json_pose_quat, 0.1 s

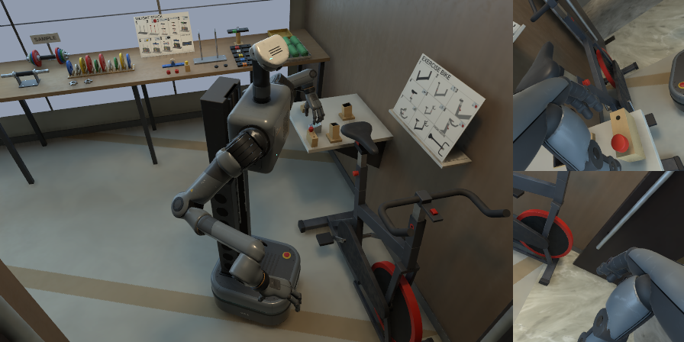R 266 -501 894, 0 0 -100, 96 29 0, 96, tips 17 -13 122, 29 106 123, 6 107 125, -18 107 121. L 138 594 889, -1 1 -100, -74 68 1, 70, tips 17 -4 124, 27 -90 125, 6 -90 125, -16 -90 121. Base. Camera 420 -1100 2011, -25 70 -66, 95 32 -3
{"right": {"position": [0.266, -0.501, 0.894], "rotation": [0.002, -0.595, -0.804, 0.000], "gripper": 0.096, "thumb": [0.017, -0.013, 0.122], "index": [0.029, 0.106, 0.123], "middle": [0.006, 0.107, 0.125], "ring": [-0.018, 0.107, 0.121]}, "left": {"position": [0.138, 0.594, 0.889], "rotation": [0.004, 0.402, -0.916, -0.005], "gripper": 0.070, "thumb": [0.017, -0.004, 0.124], "index": [0.027, -0.090, 0.125], "middle": [0.006, -0.090, 0.125], "ring": [-0.016, -0.090, 0.121]}, "base": [0.000, 0.000, 0.000]}

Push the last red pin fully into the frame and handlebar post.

{"left": {"position": [0.138, 0.596, 0.872], "rotation": [0.002, 0.402, -0.916, 0.001], "gripper": 0.061, "thumb": [0.017, -0.007, 0.124], "index": [0.028, -0.086, 0.125], "middle": [0.006, -0.085, 0.125], "ring": [-0.016, -0.085, 0.121]}}
